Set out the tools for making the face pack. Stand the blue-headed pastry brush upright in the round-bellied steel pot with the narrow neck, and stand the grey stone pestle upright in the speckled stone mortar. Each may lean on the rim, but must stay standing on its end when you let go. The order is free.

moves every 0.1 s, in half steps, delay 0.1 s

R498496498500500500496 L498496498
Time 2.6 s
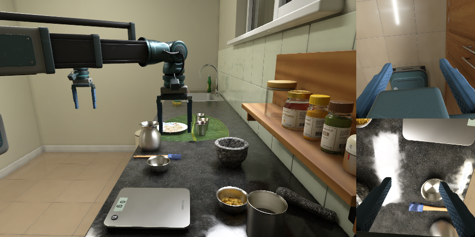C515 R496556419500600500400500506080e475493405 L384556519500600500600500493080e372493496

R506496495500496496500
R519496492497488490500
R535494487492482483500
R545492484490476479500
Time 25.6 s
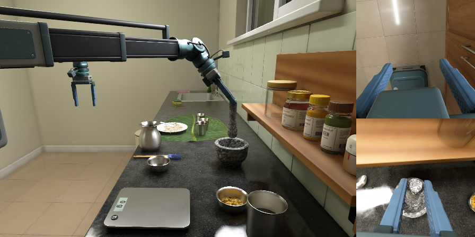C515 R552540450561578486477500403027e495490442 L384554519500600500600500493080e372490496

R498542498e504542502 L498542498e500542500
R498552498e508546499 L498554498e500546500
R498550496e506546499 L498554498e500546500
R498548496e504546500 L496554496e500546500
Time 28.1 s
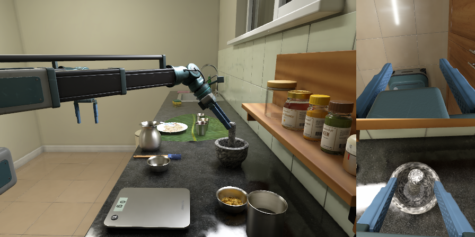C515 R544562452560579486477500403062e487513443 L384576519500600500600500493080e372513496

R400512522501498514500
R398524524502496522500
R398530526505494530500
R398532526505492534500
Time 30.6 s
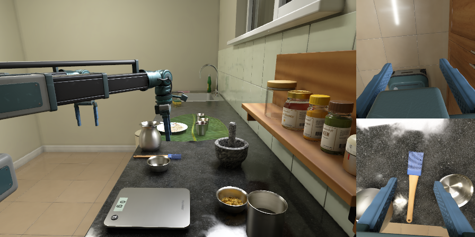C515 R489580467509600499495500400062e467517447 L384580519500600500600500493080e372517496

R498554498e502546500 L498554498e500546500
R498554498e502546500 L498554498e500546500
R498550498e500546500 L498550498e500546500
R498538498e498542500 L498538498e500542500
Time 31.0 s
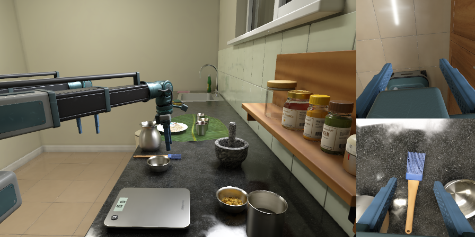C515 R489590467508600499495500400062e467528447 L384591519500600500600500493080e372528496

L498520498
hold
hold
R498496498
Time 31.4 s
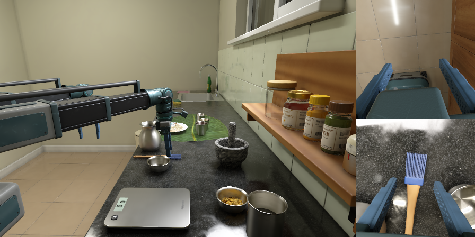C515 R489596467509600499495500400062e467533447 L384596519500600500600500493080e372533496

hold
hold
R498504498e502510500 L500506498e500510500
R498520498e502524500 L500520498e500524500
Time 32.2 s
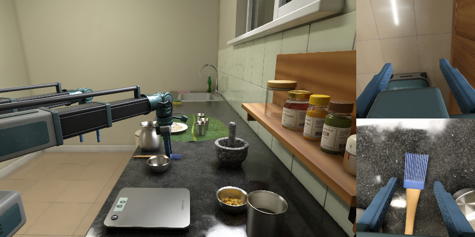C515 R489601467509600499495500400062e467539447 L384602519500600500600500493080e372539496

hold
hold
R500496500500500500488
R498496502
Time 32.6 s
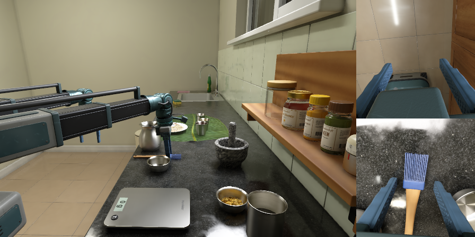C515 R489601467509600499495500400062e467539447 L384602519500600500600500493080e372539496

R499496506502500500464
hold
R498496500500500500500
hold
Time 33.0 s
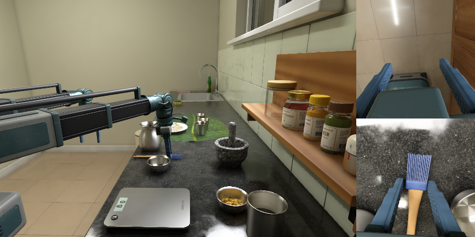C515 R489602468509600500495500400036e467539448 L384602519500600500600500493080e372539496

hold
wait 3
R498492498 L498492498
R498482498e500486502 L498482498e500486500
R498466498e500470502 L498466498e500470500
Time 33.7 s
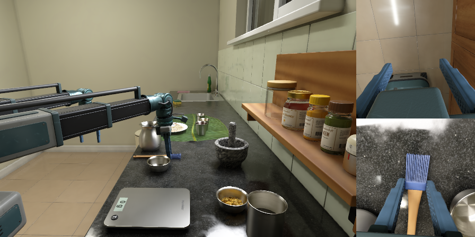C515 R489601468509600500495500400035e467539448 L384601519500600500600500493080e372539496

R498450498e500460502 L498450498e500460502
R498438498e498454500 L498438498e500454502
R498436498e498454500 L498436498e500454502
R498438498e500454500 L498438498e500454502
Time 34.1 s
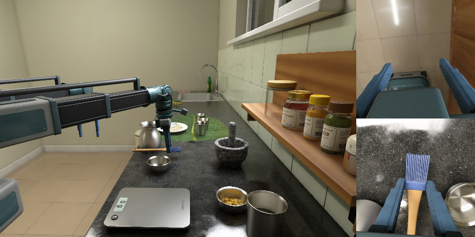C515 R489591468509600500495500400035e467528448 L384591519500600500600500493080e372528496

R500438498e500454502 L498438498e500454502
R500436498e500454502 L498436498e500454502
R498436498e500454502 L498438498e500454502
R498436498e500454500 L498436498e500454502
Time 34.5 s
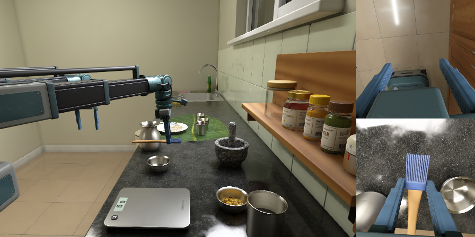C515 R489581468509600500495500400035e467518448 L384581519500600500600500493080e372518496

R498442498e502454502 L498442498e500454502
R498454498e504458502 L500454498e500458502
R498472498
hold
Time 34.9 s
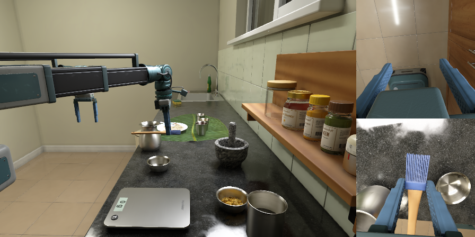C515 R489573468509600500495500400035e467511448 L384573519500600500600500493080e372511496

hold
L498496498
R498494498
hold
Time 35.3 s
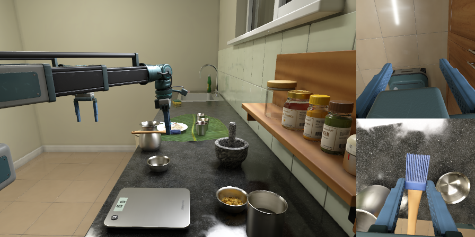C515 R489573468509600500495500400035e467511448 L384573519500600500600500493080e372511496

R506494499501500492500
R516490500504500480500
R524484504505500469500
R529478505506498463500
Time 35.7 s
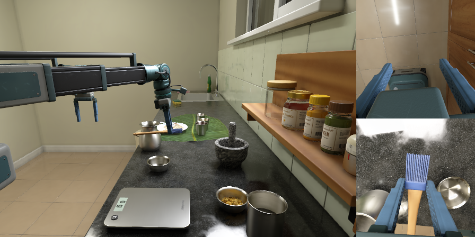C515 R491573468518598501495502400035e465510448 L384573519500600500600500493080e372510496

R531472507506496461500
R529466509508496461500
R525460514508494463500
R521454514508492463500
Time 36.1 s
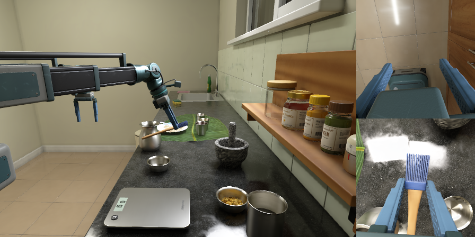C515 R499566471546588508500509400035e455511445 L384574519500600500600500493080e372511496

R518450516508490463500
R514446519510490463500
R508442521511488465500
R502440522511486465500
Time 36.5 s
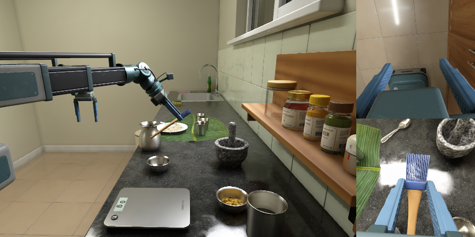C515 R502556475567573517510514402035e446511443 L384574519500600500600500493080e372511496

R494436525511484465500
R491434527511482467500
R485434528511480467500
R477434530509480469500
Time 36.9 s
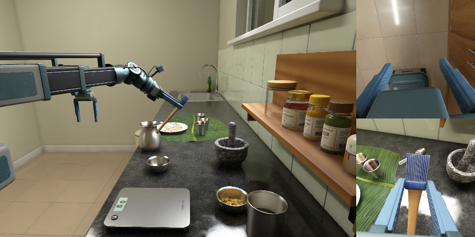C515 R501544481579553531527517405035e438511439 L384574519500600500600500493080e372511496

R469434531509478469500
R463434532509476469500
R457434530509476471500
R451436531509474471500
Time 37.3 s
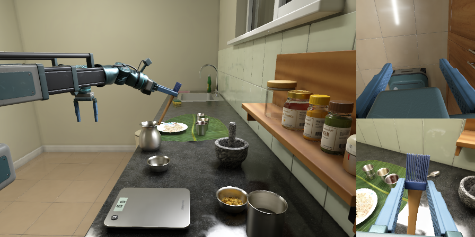C515 R495533487582535545543515411035e432511437 L384574519500600500600500493080e372511496

R443440532507472473500
R437442532505472473500
R431446531505472473500
R426450527504470476500
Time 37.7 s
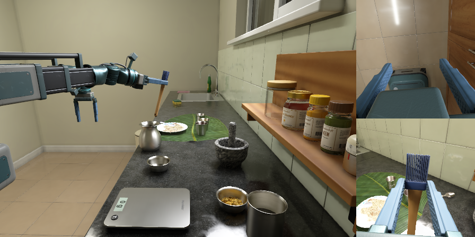C515 R483522494576518562562508422035e425511433 L384574519500600500600500493080e372511496

R432460521502474480500
R447470515503480486500
R469482509501488492500
hold
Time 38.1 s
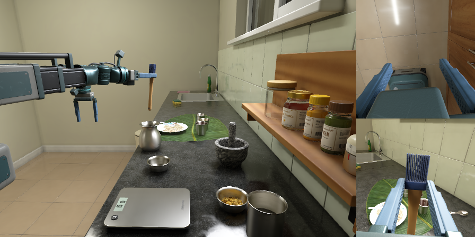C515 R471515499566507574575501433035e419511429 L384574519500600500600500493080e372511496

hold
hold
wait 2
R498500496 L498500498
R498510496e500514500 L498510498e498514502
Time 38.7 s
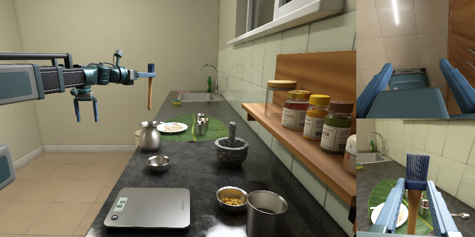C515 R470515499566507575575500434035e418511429 L384574519500600500600500493080e372511496

R498522498e502528500 L498524498e498528502
R498534498e502538500 L498536498e500538502
R498546498e502544500 L498546498e500544500
R498554498e502546500 L498554498e500546502
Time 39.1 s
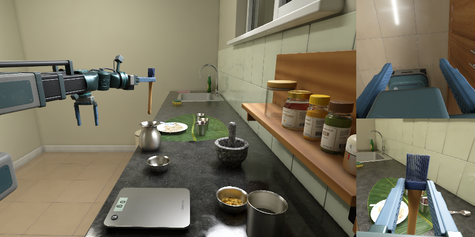C515 R470521499566507575575500434035e418516429 L384580519500600500600500493080e372516496

R498552498e502546502 L498554498e500546502
R498548498e502546500 L498554498e500546502
R498548496e502546500 L500556498e500546502
R498546496e502546500 L500554498e500546502
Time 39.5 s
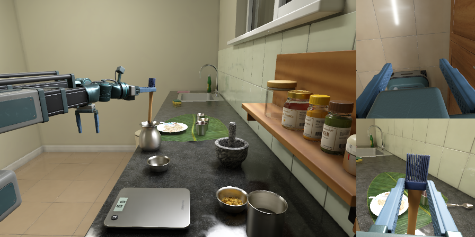C515 R470533499566508575575500434035e418526429 L384590519500600500600500493080e372526496

R498544498e502546500 L500554498e500546502
R498548498e502546502 L498556498e500546500
R498546498e502546502 L498554498e500546500
R498546498e502546500 L498556498e500546500
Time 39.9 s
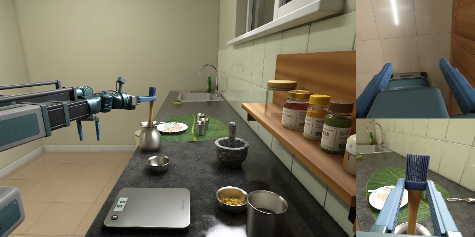C515 R470543499566509575575500434035e418536429 L384600519500600500600500493080e372536496

R498546498e502546500 L498556498e500546502
R498546498e500546500 L498554498e500546502
R498544498e500546500 L498554498e500546502
R498546498e500546500 L498554498e500546502
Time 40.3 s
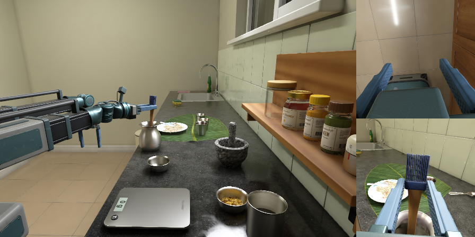C515 R470553499566508575575500434035e418546429 L384610519500600500600500493080e372546496

R498544498e502546500 L500552500e500546502
R498534498e500546500 L500544500e500546502
R498522498e500534500 L500530498e500534500
R498508498e500516500 L498512498e500516500
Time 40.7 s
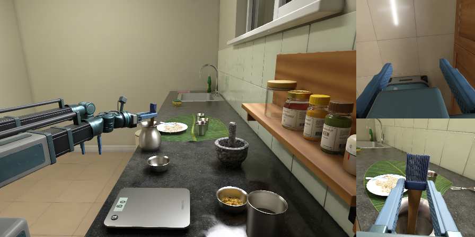C515 R470561499566507575575500434035e418556429 L384620519500600500600500493080e372556496

hold
hold
hold
R500496498500500500514
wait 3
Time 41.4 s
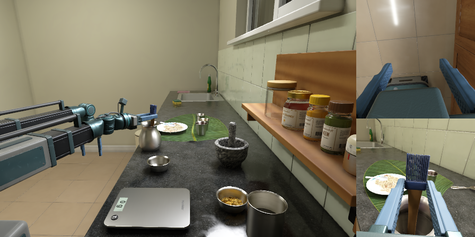C515 R470562499566507575575500434035e418558429 L384621519500600500600500493080e372558496

hold
hold
R498496496500500500525
R487496485
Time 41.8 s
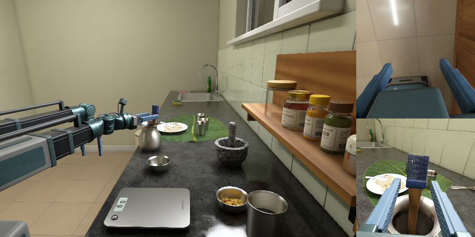C515 R470562499566507575575500434049e418558429 L384621519500600500600500493080e372558496

R471496471
R458496456
R448496445
R446496437
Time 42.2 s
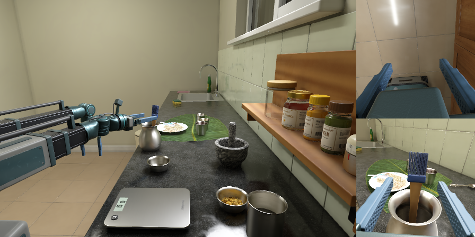C515 R465562494566507575575500434074e414558424 L384621519500600500600500493080e372558496

R446496437
R454496444
R466496455
R477496472
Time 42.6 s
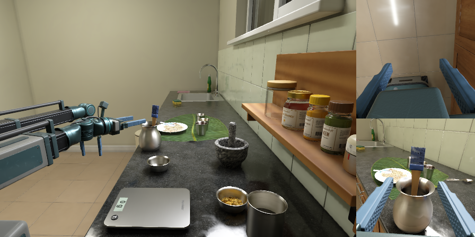C515 R454562480566507575575500434074e403558409 L384621519500600500600500493080e372558496

hold
hold
hold
hold
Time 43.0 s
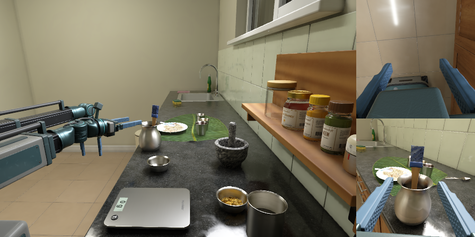C515 R452562478566507575575500434074e402558407 L384621519500600500600500493080e372558496

hold
hold
hold
hold
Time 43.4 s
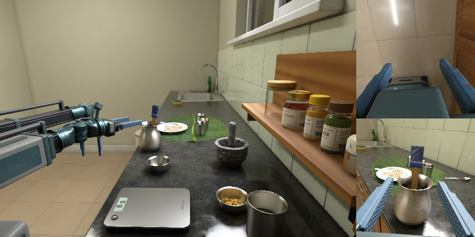C515 R452562478566507575575500434074e402558408 L384621519500600500600500493080e372558496

hold
hold
hold
hold
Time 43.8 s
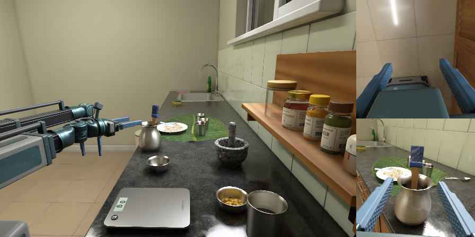C515 R452562478566507575575500434074e402558408 L384621519500600500600500493080e372558496

done
